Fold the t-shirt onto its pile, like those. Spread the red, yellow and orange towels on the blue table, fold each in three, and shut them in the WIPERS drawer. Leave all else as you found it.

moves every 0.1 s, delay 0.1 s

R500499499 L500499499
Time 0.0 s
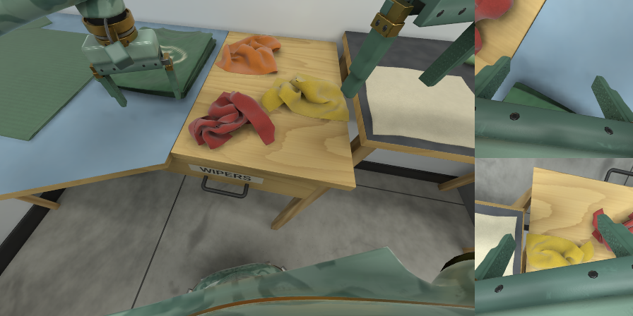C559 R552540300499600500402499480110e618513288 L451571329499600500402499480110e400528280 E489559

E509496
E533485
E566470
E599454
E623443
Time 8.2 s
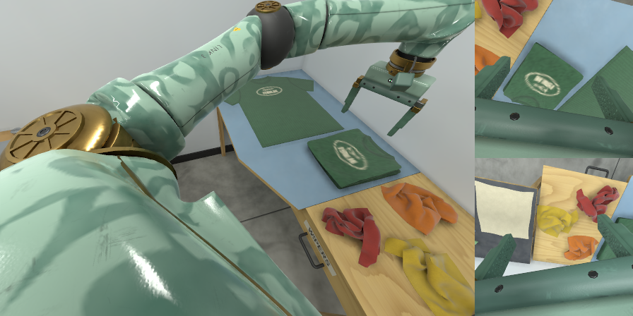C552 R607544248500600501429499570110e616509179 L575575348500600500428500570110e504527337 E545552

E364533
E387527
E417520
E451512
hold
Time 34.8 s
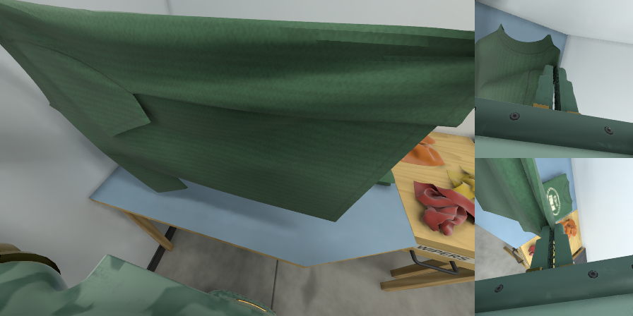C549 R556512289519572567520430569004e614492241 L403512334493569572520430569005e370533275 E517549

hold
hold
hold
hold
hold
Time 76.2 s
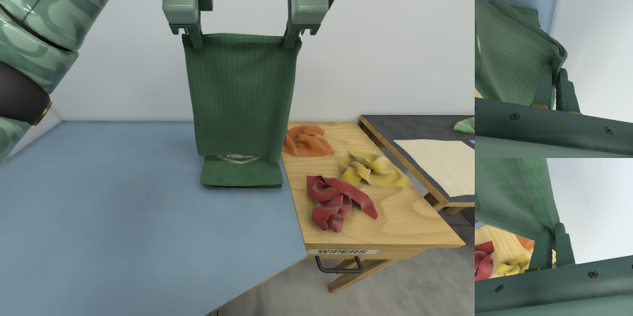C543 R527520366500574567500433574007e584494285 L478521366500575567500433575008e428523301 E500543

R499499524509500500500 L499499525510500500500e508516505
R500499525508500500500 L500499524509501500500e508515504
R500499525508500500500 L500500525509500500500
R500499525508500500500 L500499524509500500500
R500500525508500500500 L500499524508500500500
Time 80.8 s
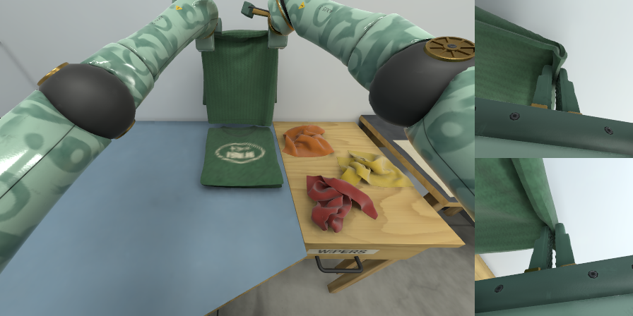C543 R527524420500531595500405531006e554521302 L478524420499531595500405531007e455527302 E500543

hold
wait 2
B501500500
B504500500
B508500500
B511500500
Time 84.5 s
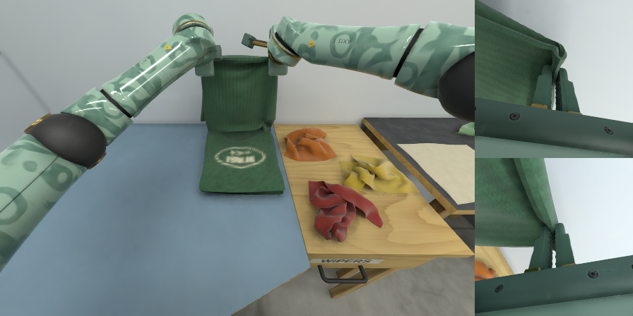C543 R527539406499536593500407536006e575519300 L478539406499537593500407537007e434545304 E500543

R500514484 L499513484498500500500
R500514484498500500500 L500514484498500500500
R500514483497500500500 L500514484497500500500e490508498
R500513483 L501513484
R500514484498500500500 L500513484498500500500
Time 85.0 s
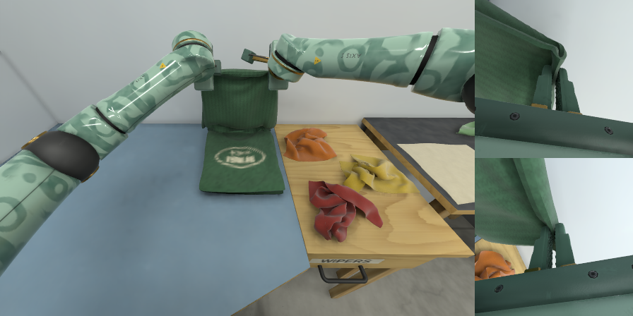C543 R527547397499540591500409540006e581518299 L478547397499540591500409540007e428552303 E500543

R500514484497500500500 L500514484498500500500
R501514484 L500514484498500500500
R500514484498500500500 L500513484497500500500
R500515484497500500500 L500513484
R500514484 L500514484498499500500
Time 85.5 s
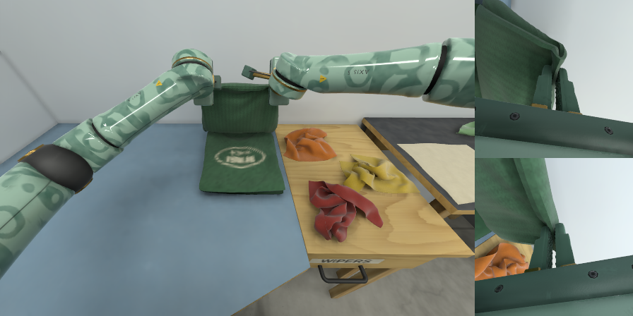C543 R527555389499544590500410544006e585519297 L478555388499544590500410544007e423557301 E500543

R500514484498500500500 L500515484498499499500
R500515484497500500500 L500514484497500500500
R500515485 L500514485
R500513486498500500500 L500513486498500500500
R500512487498500500500 L500512487498500500500
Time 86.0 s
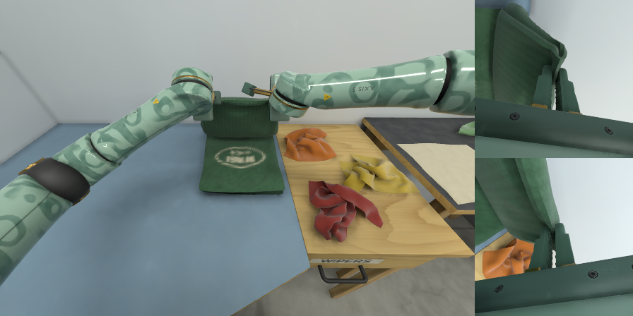C543 R527563381499547588500412547006e588520297 L478563380499547588500412547007e420563299 E500543

R500509489498500500500 L500509490498500500500
R500506493 L500506493
R500503496 L500503496
L500501498
hold
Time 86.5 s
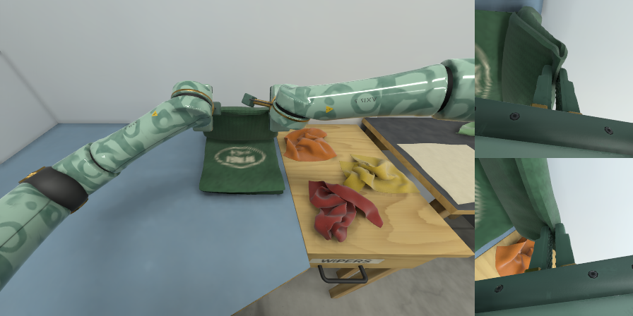C543 R527568376499550587500413550006e590521297 L478568376499549587500413549007e419567297 E500543

hold
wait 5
R500501497499500500500 L500501497499500500500
R500504494 L500504494
R500507491498500500500 L500507491e496502498
R500510489498500500500 L500509489499499500500
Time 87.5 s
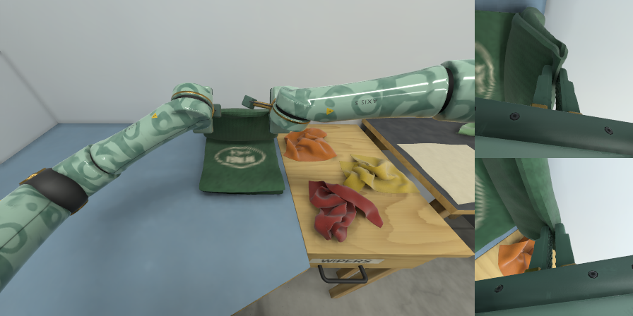C543 R527569375499551586500414551006e590521296 L478569374499550586500414550007e419567297 E500543

R500511487497500500500 L500511487
R500513486497500500500 L501513486499500500500
R500513485497500500500 L500513486499500500500
R500513485497500500500 L500513486498500500500
R501513486497500500500 L500513485
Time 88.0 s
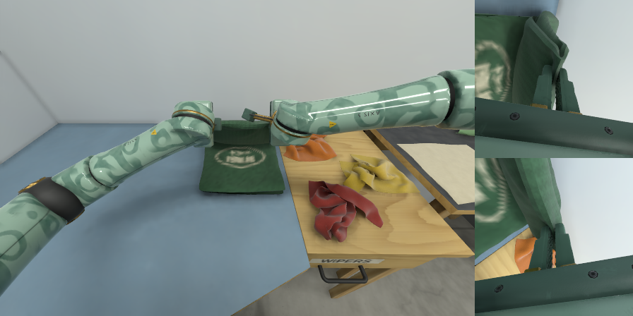C543 R527576368499555584499416555006e591522296 L478576367499552586499414552007e417571295 E500543

R501513486497500500500 L500513485499500500500
R500513485497500499500e499498500 L500513486498500500500
R500513485497500499500 L500513486
R500513485497500500500 L500513485
R500513486497500500500 L500513485499500500500
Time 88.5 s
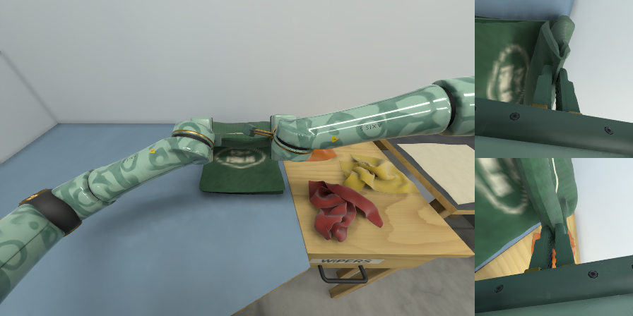C543 R527583360499559581499419559006e592523296 L478583360499554584499416554007e415576292 E500543

R500513486497500500500 L500513486498500500500
R500513485496500500500e497501501 L500513486
R500513485497500500500e496498501 L500513485498499500500
R500513486497500500500e495497501 L500513485
R500513486496500500500e496499501 L500513486498500500500
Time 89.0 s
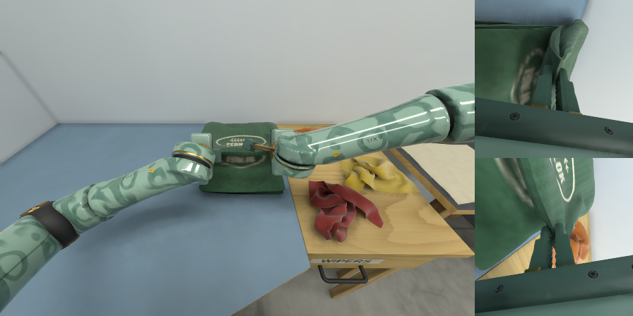C543 R527591353499564577499423564006e591523297 L478590352499556583499417556007e413581288 E500543

R500512485496500500500e497501501 L500513486498500500500
R500514485497500500500e499501501 L500514485497500500500
R500513486497500500500e498500501 L500513486
R500513485496500500500e496502502 L500513485498500500500
R500513486496500500500e497501502 L500513485497500500500e498509495
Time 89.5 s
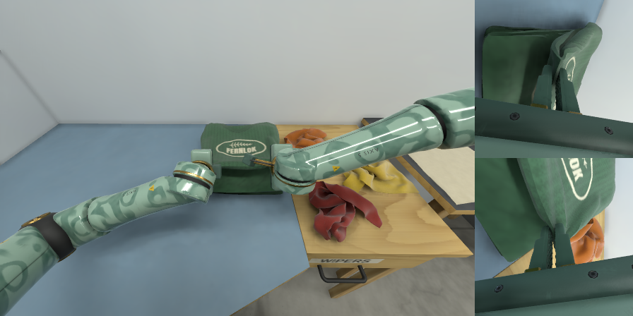C543 R527599346499568573499427568006e590524298 L478599345499559581499419559007e412586284 E500543

R500512488497500500500e496500502 L500513487497500500500e499506495
R500509488497500500500e496500501 L500510489498500500500e499504495
R500508489e497501501 L500509490e499505495
R500506493498500500500e497501501 L500505493499500500500
hold
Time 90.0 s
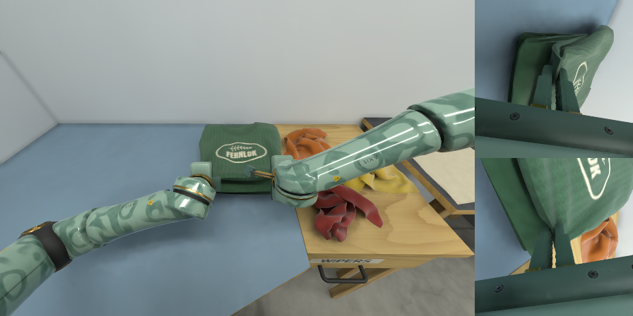C543 R527604339499572570499430572006e588524298 L478604339499562579499421562007e411589281 E500543

L500501498
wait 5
R500500499
hold
R500500500
hold
hold
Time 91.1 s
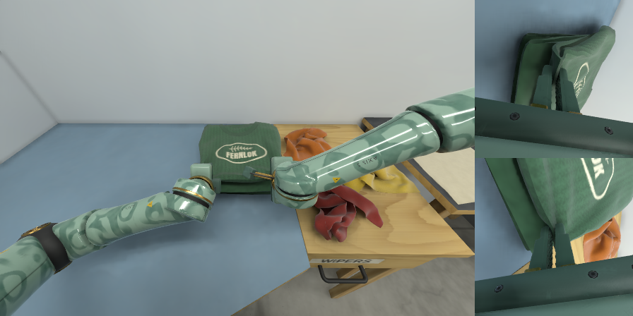C543 R527605339499572569499431572006e588524298 L478604338499562579499421562007e411590281 E500543

R500500497e497496500 L500500498
R500500496e495493500 L500500496
R500500495501500500500e495492500 L500501495
R500501495e493494501 L500501496
R500501495e493492500 L500501496e501503499
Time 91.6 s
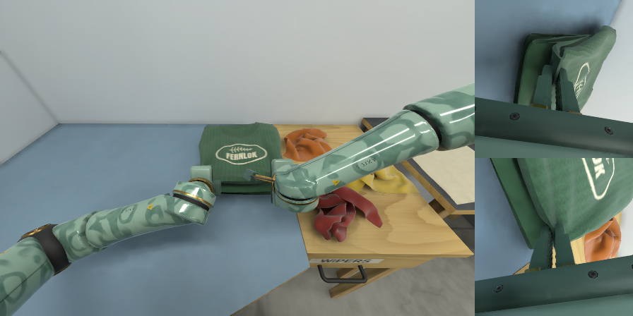C543 R527605338499572570499430572006e586523299 L478605337499562579499421562007e411590280 E500543

R500501496e493492500 L500501496e501501498
R500499495e492491499 L500500495500499500500e500499498
R501501494e493493500 L500502495e500502498
Re496495500 L500500498e500501499
R500500499
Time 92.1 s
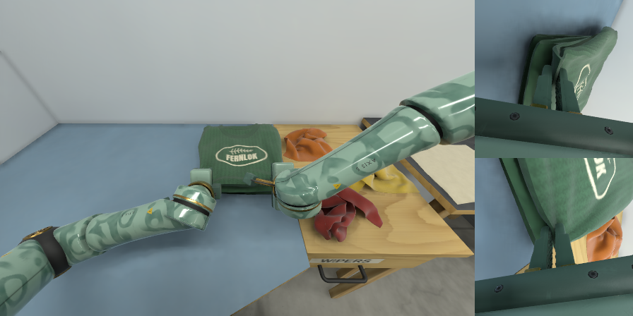C543 R527606336499572570499430572006e582518298 L478606335498562579499421562007e411591280 E500543

hold
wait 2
R500500499500500500518 L500500499500500500517
hold
hold
R500499500
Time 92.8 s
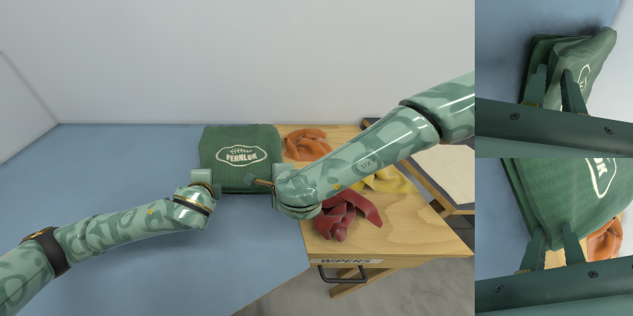C543 R527606335499572570499430572024e582518299 L478606335498562579498421562024e411591280 E500543

hold
hold
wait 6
R499498494 L500498493
R499496487499500500500 L500496486499500500500
R499494480498500500500 L500494480499501500500
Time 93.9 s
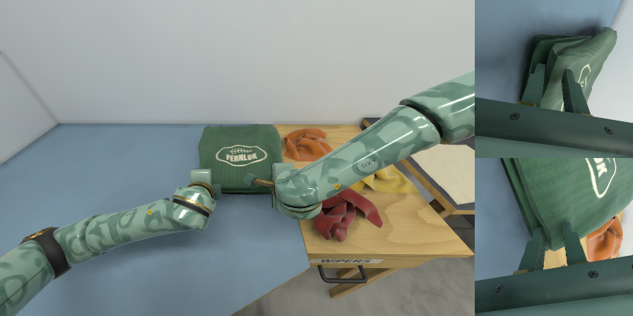C543 R527606335499572570499430572024e582518298 L478606334498562578499422562024e411592279 E500543

R500492477498500500500 L499492478498500500500
R500490480496498499500 L499491481495498499500
R500488486494496498500 L499489487493497498500
R502488491492495496500 L498487491490494496500e524515495
R503486493491493495500 L497486493488493494500e527511499
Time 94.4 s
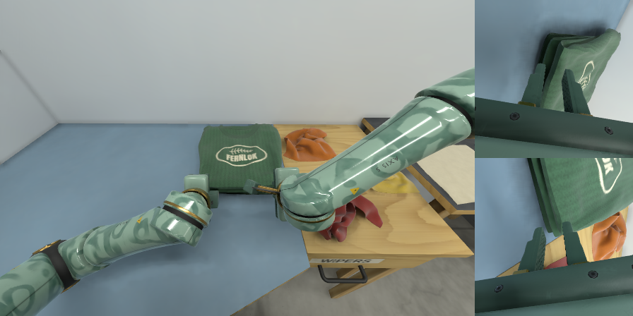C543 R527601325498576565495435576024e583513296 L478601324499567574496426567024e415598275 E500543

R504485494490493495500 L498485496489493494500e500477525
R506485495490493495500 L496484498489493494500e478448541
R507483497490492495500 L491483498488492495500e473440537
R508482497490492495500 L491481497487492494500e477446527
R508482497491493495500 L491481498488493494500e481453518
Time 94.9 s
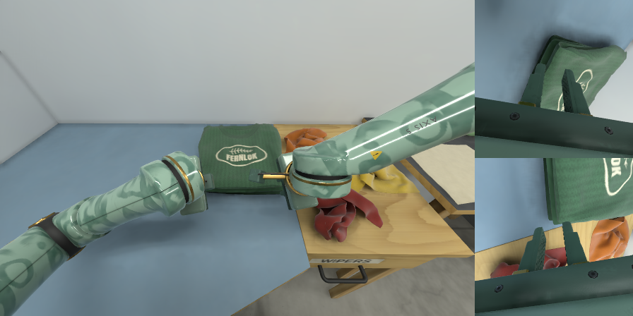C543 R530593322498586550479451584024e590504289 L476594322498581558480443579024e414584287 E500543

R508484498492494496500 L492482499489494495500e484461512
R507487499494496497500 L493485499491495496500e488470507
R506490499495497497500 L495489499494497497500e491479503
R503494499 L497494500497498498500
L499497500
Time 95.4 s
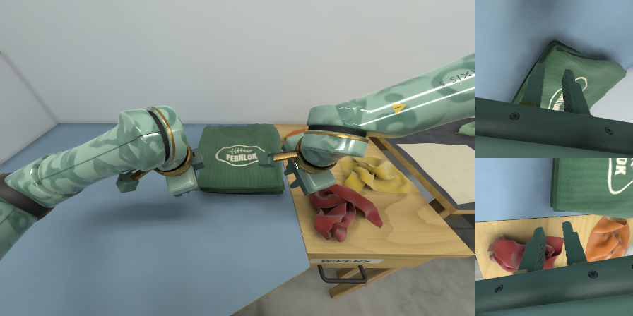C543 R534586321500592538467464587024e594499283 L471586321499590543467459585024e406565293 E500543

hold
R500499500
R500499500500499500520 L500499500500500500520
R499499504500497499500 L501499503499498499500
R499498508499495499500 L502498508499495498500e502494503
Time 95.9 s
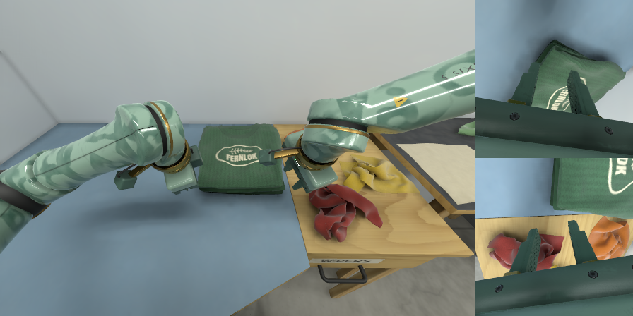C543 R534585322500593538465465587044e595498283 L471585322500591542466460585044e406564293 E500543

R498497513499491497500 L502497514499491497500e502489505
R498496518499488496500 L503496518499488496500
R497495522499486495500 L504495521498486495500
R496495524498484495500e491500505 L504495524498485495500
R496495525498484495500 L504494525498484494500
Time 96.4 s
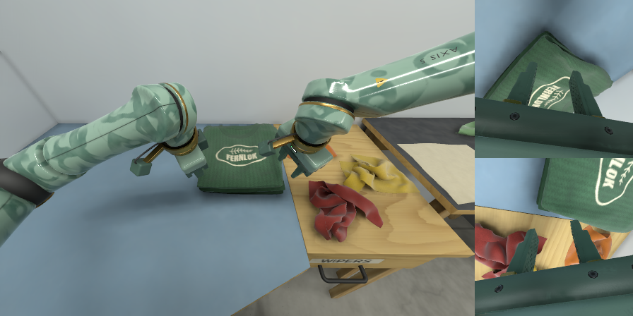C543 R532583331499594535446470578044e593499284 L473583331498592539446466577044e408559295 E500543

R496494525499484495500 L504495525498484494500
R496494525499483495500 L504495525498484494500
R497495525498483495500 L504495525498484494500
R497494526498484495500 L504494525498484494500e516498506
R496494525499484495500 L504494524498484494500
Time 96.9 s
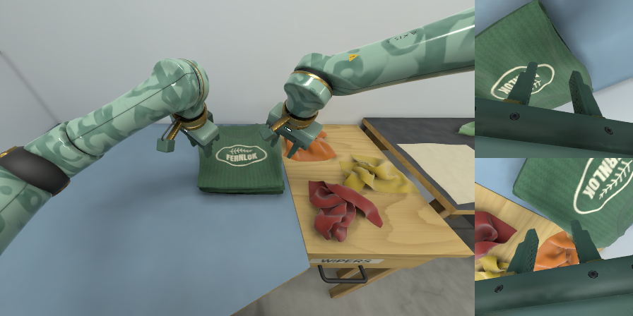C543 R530580345497595531422479559044e587501288 L475580345497594534422477558044e415556299 E500543

R496494525499483494500 L504495524498484494500
R496494525499483494500 L504495525499484494500
R496494525499484495500 L504495525499484495500
R496495525499484495500 L505495525498484495500
R496494526499484494500 L505494525498484494500
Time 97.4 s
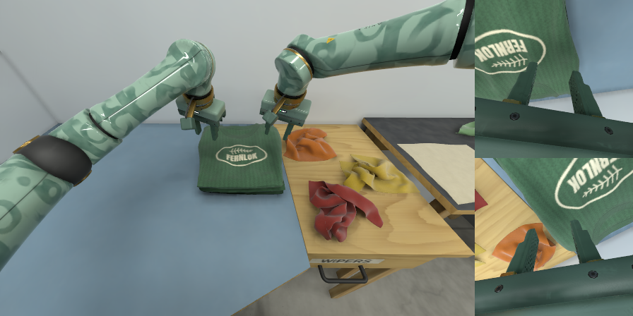C543 R528578359498596528406488532044e580505293 L477578359497596529406487532044e425553302 E500543

R496494525499484494500 L505495524498484494500
R496495522499485495500 L504495522499485495500
R497495521499486496500 L503496520499487496500
R498495517499489496500 L503496516499490496500
R498497511500492497500 L502497512500492497500
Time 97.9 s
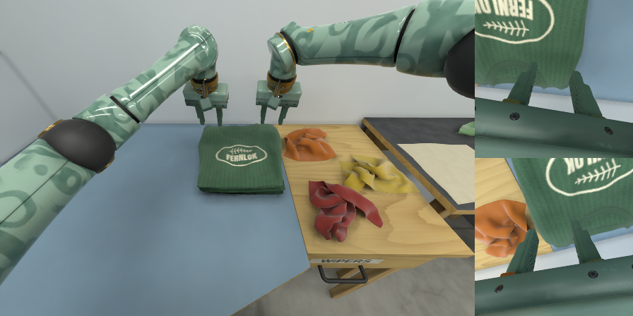C543 R526575371499597524400498505044e568511298 L479575371499597524400498506044e437547304 E500543

R499498506 L501498506
hold
R500499500500499500500
hold
hold
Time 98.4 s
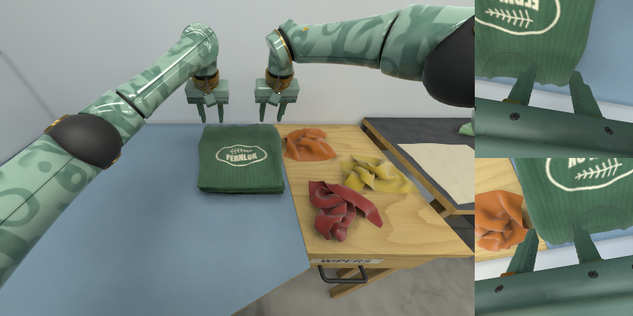C543 R525575374499597524400499499044e565514300 L480575374500597524400500501044e441545304 E500543

R500499499
B502497501
B507492503
B510487505
B511484505
B511486505
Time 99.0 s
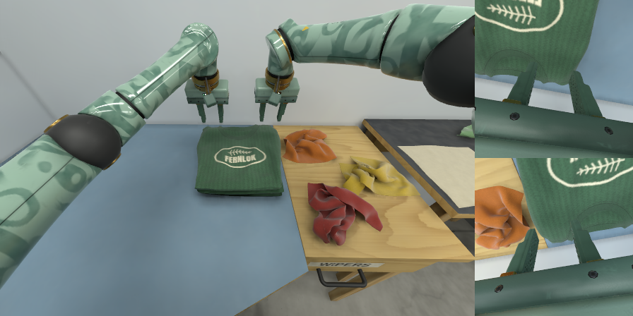C543 R525575374499597524400500499044e565513299 L480575374500597524400500501044e441545304 E500543

B508490503
hold
hold
hold
hold
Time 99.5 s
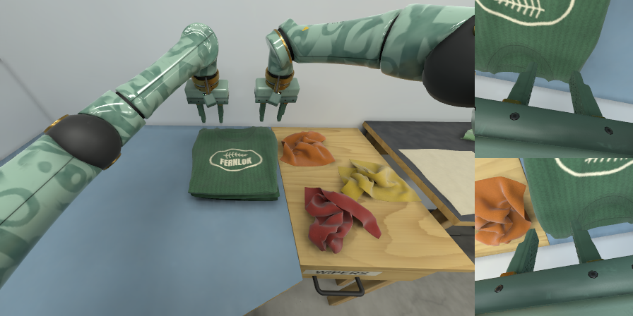C543 R525575374499597524400499499044e565514300 L480575374500597524400500501044e441545304 E500543

hold
R500501500 L500501500
R500508499e504511504 L500507500e499509502
R500517500e509521507 L500517500e497520506
R500523501499500500500e510525509 L500523501499500500500e493525507
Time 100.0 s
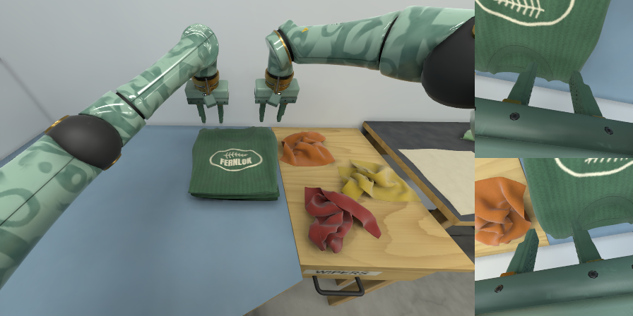C543 R525575374499597524400500499044e565515300 L480575374500597524400500501044e441546305 E500543

R500521501e510522508 L500520501e491522508
R499513498e510517506 L500512499e491515507
R500502497501500500500e508508502 L500502497501500500500e492504504
R500497498 Le496497501
L500497498
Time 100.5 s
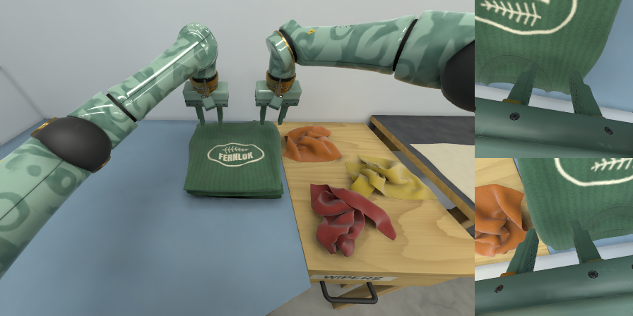C543 R525574368499597524400500499044e570515298 L480574368500597524400499501044e436545303 E500543

hold
hold
R499500505502501500500 L499501506502499500500
R497500512505502500500 L497500513505498500500
R494501519507503499500 L494501520507497500500
